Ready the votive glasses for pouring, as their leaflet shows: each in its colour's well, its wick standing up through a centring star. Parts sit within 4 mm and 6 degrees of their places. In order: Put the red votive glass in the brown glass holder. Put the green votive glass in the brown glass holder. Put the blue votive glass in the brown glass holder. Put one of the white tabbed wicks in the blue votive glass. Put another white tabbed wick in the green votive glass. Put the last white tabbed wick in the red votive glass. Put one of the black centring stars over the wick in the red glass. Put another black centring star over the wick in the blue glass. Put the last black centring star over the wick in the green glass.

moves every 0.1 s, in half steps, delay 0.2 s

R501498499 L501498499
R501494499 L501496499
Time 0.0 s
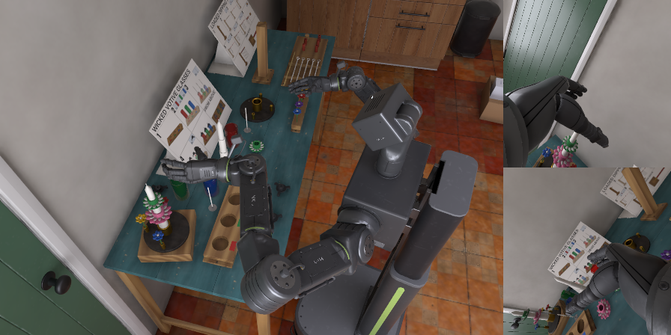C552 R535740524418507443447528580080t513490603i518589604m503590605r489590602l476588586e634783509 L449698416435526571576521562081t513510603i518411604m503411605r489410602l476412586e504692326

R501486499e500488500 L501486499e500488500
R501472499e500474500 L503472497e500474500
R503458497e501458499 L503456497e500458500
R503442497e500446503 L503444497e500446500
R503430497e498436509 L503430497e501438501
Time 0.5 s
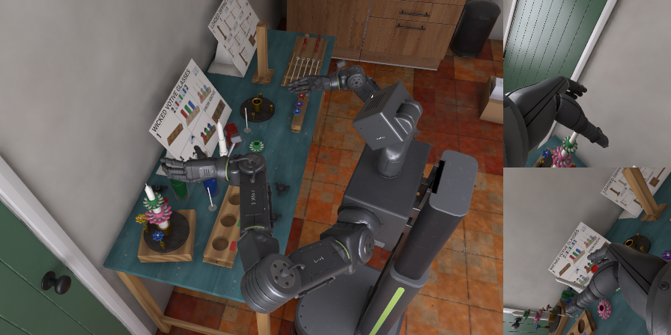C552 R535737524418507443447528580080t513490603i518589604m503590605r489590602l476588586e634780510 L449695416435526571576521562081t513510603i518411604m503411605r489410602l476412586e504689326

R501430499e496436507 L501430499e501438501
R501434499e499438504 L501434499e501438501
R501440499e499440501 L501438499e499440501
R501440499e500440500 L501440499e500440500
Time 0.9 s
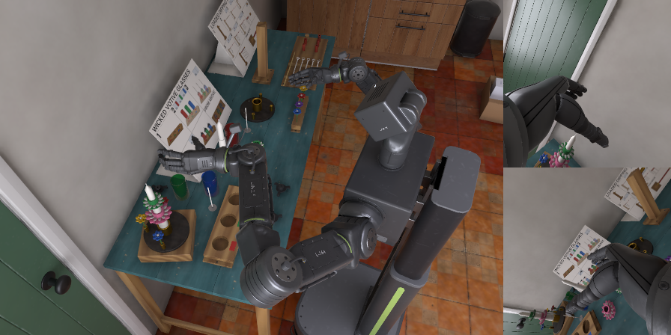C552 R535727524418507443447528580080t513490603i518589604m503590605r489590602l476588586e634770510 L449685416435526571576521562081t513510603i518411604m503411605r489410602l476412586e505679326

R501440499e500440500 L503440497e499440501
R501438499e500440500 L503440497e500440500
R501440499e500440500 L503440497e499440501
R501438499e500440500 L501438499e499440501
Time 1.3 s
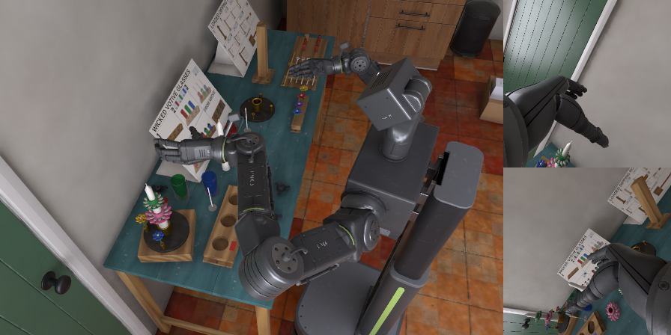C552 R535717524418507443447528580080t513490603i518589604m503590605r489590602l476588586e634761510 L449675416435526571576521562081t513510603i518411604m503411605r489410602l476412586e505670326

R503440497e501440499 L501438499e499440501
R503438497e500440500 L501438499e499440501
R503438497e500440500 L503438497e500440500
R501440499e500440500 L503440497e500440500
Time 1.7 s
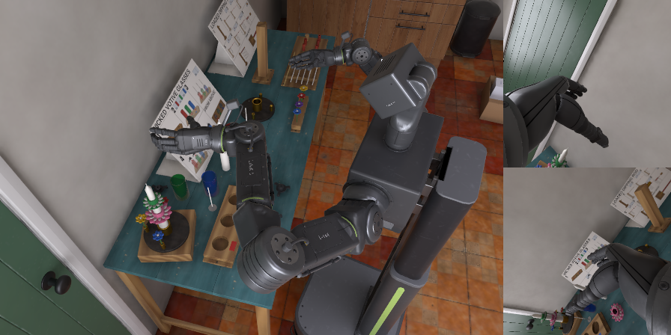C552 R535709524418507443447528580080t513490603i518589604m503590605r489590602l476588586e634752510 L449667416435526571576521562081t513510603i518411604m503411605r489410602l476412586e505661326

R501444499e500444497 L503444497e499442501
R501454499e502450491 L501454499e496446502
R501468499e502464491 L501468499e496460502
hold
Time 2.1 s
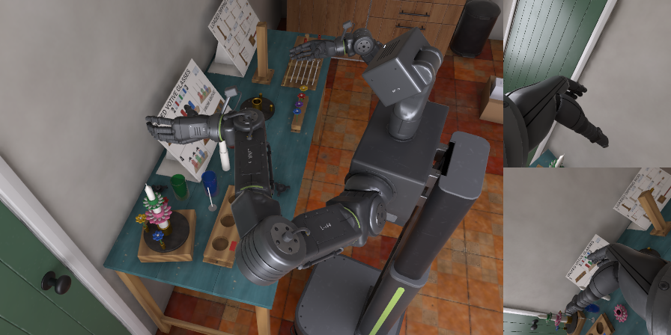C552 R535699524418507443447528580080t513490603i518589604m503590605r489590602l476588586e634743510 L449657416435526571576521562081t513510603i518411604m503411605r489410602l476412586e505652326

hold
hold
hold
hold
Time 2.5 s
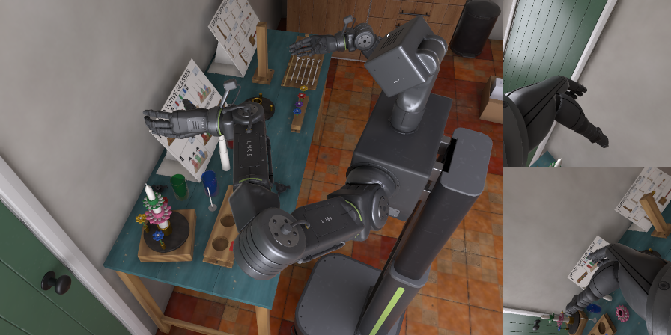C552 R535698524418507443447528580080t513490603i518589604m503590605r489590602l476588586e634741509 L449655416435526571576521562081t513510603i518411604m503411605r489410602l476412586e504649326

B502501507
B506502519
B510503534
R497498497 B513504548
B517506560
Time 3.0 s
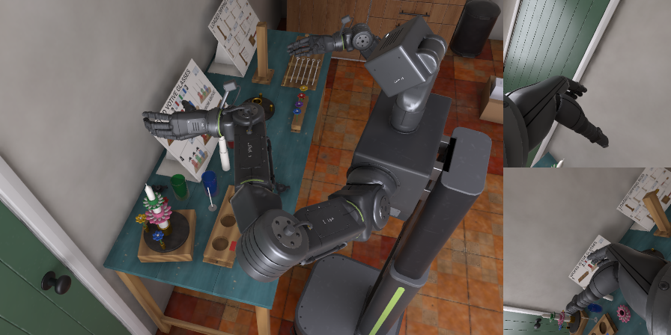C552 R528697521421507439443528577080t513490603i518589604m503590605r489590602l476588586e627740511 L447655409431526568572521566081t513510603i518411604m503411605r489410602l476412586e506649322

B520507568
B521508573
B521508575
B520508573
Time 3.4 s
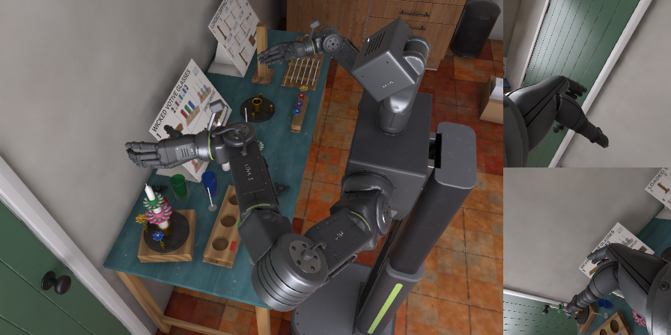C552 R498697507434507425429528565080t513490603i518589604m503590605r489590602l476588586e598740516 L440655382419526553559521578081t513510603i518411604m503411605r489410602l476412586e516649307

B519507568
B517506559
B514505548
B510504535
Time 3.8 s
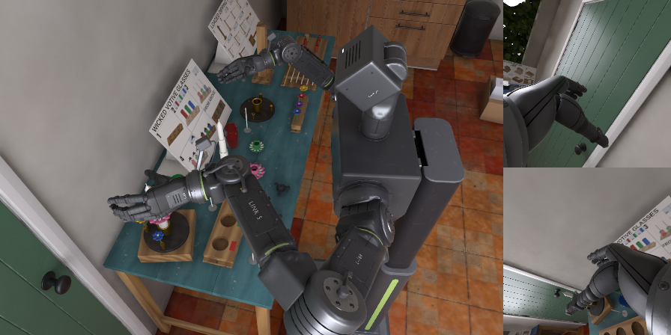C552 R474697488449507415419528551080t513490603i518589604m503590605r489590602l476588586e567740515 L439655354411526538544521588081t513510603i518411604m503411605r489410602l476412586e529649294

B505502520
hold
hold
hold
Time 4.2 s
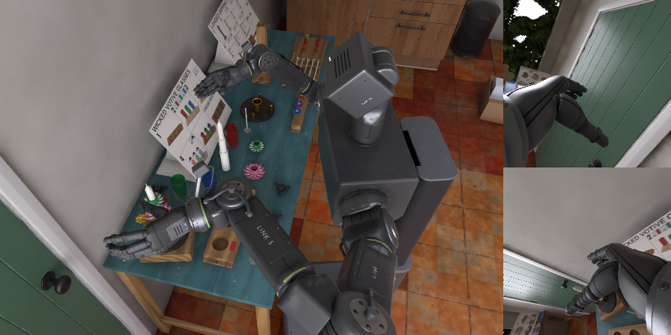C552 R463697477456508410415528544080t513490603i518589604m503590605r489590602l476588586e557741513 L440655341408526530536521591081t513510603i518411604m503411605r489410602l476412586e534649290

hold
hold
hold
hold
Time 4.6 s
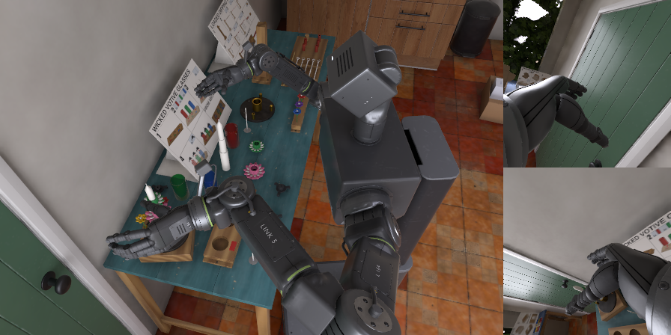C552 R464697478456507410415528544080t513490603i518589604m503590605r489590602l476588586e557740513 L441655342408526530536521591081t513510603i518411604m503411605r489410602l476412586e534649290

hold
hold
hold
hold
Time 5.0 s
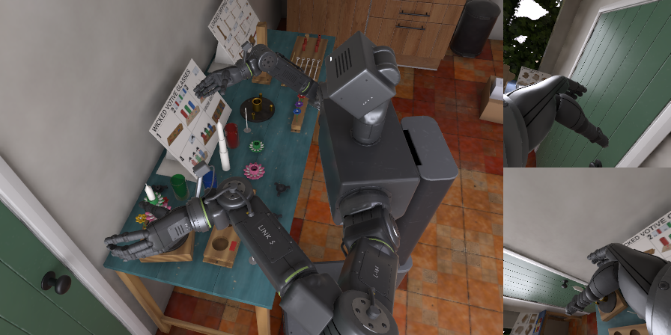C552 R464697478456507410415528544080t513490603i518589604m503590605r489590602l476588586e557740513 L441655342408526530536521591081t513510603i518411604m503411605r489410602l476412586e534649290

R492508506503502497500t500502501i500498501m500498500r500498500l500499501
R481518515507504495500t500505501i500495501m500495500r500495500l500497502
R460536531512508492500t500504501
R442552548517510488500t500504500i500496500m500495500r500495500l500497502
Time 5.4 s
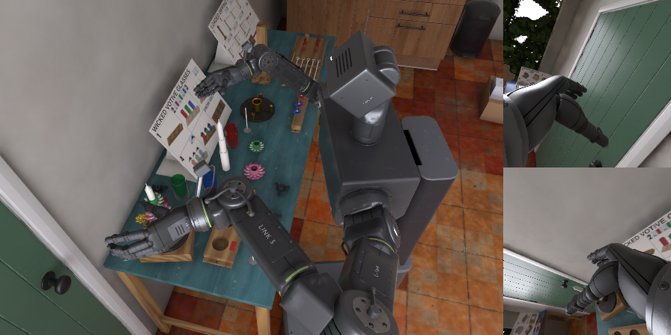C552 R463698479456508411415529545080t513491604i518588605m503589605r489589602l476587586e557740514 L441655342408526530536521591081t513510603i518411604m503411605r489410602l476412586e534649290

R427566558521514484500t500509501i500497501m500499500
R418574566525516482500t500502500i500499500m500498500
R413578567526518481500
R416580570529518480500l500499500
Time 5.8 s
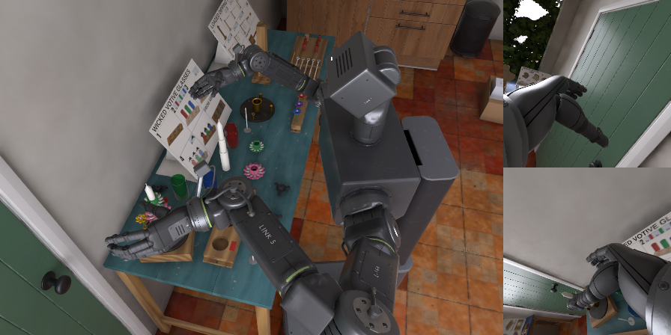C552 R454706485452518414419530551072t513498605i518583606m503584605r490583602l476584588e554736517 L441655342408526530536521591081t513510603i518411604m503411605r489410602l476412586e534649290

R436584572529522480500
R460588575529526480500
R490594578529530480500
R514598579529534480500
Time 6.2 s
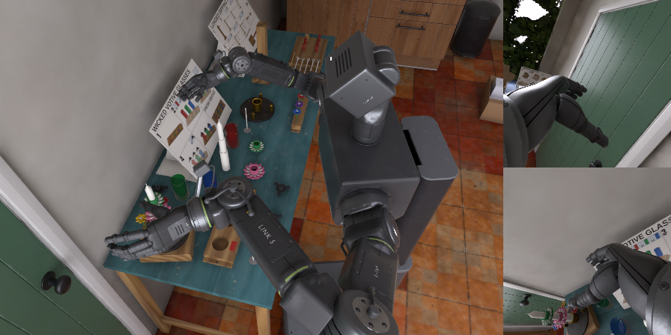C552 R441719497448535422427529562073t513496604i518582605m503583605r490583602l476583588e549731520 L441655342408526530536521591081t513510603i518411604m503411605r489410602l476412586e534649290

R530602579529538480500
R538604579528540482500
R544604576528540482500
R549604570526538481500e544526478
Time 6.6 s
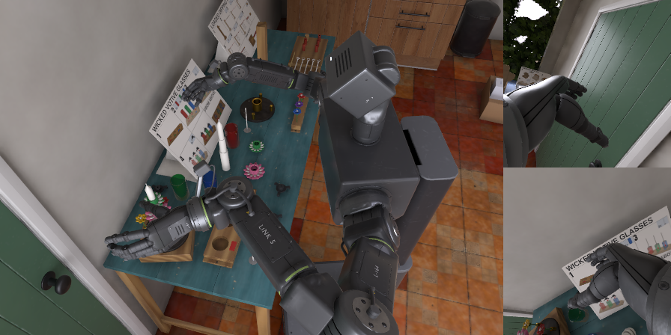C552 R442735509440551438442526578073t513496604i518583605m503583605r490583602l476583588e554734519 L441655342408526530536521591081t513510603i518411604m503411605r489410602l476412586e534649290

R559606560526536481500e550530473
R568608550525536482500e554534465
R578610539523536484500
R585610532521534484500
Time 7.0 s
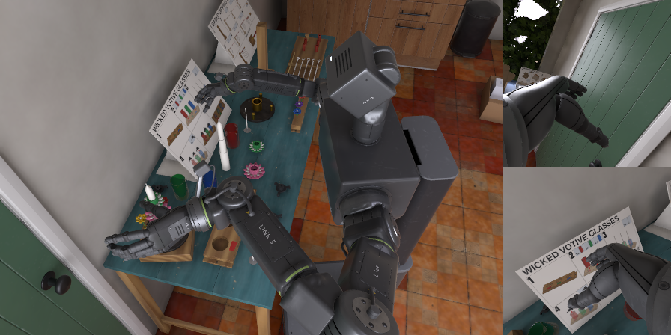C552 R449751521435564459461519590073t513496604i518583605m503583605r490583602l476583588e562738515 L441655342408526530536521591081t513510603i518411604m503411605r489410602l476412586e534649290

R587610529521534484500
R587610529521534484500
R586608528521534484500e549538439
R582602527519532485500
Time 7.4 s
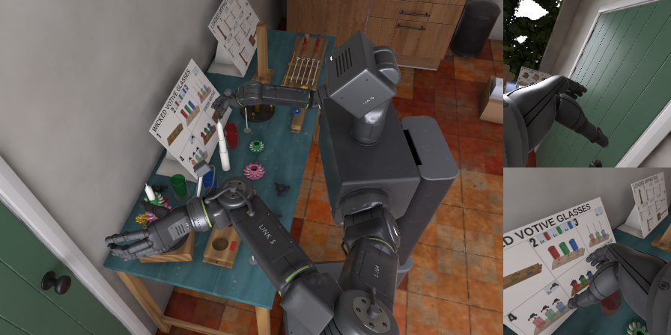C552 R463771527436574480481510598073t513496604i518583605m503583605r490583602l476583588e571745506 L441655342408526530536521591081t513510603i518411604m503411605r489410602l476412586e534649290

R569584520518526487500
R552562515512518490500
R533538509508512494500
hold
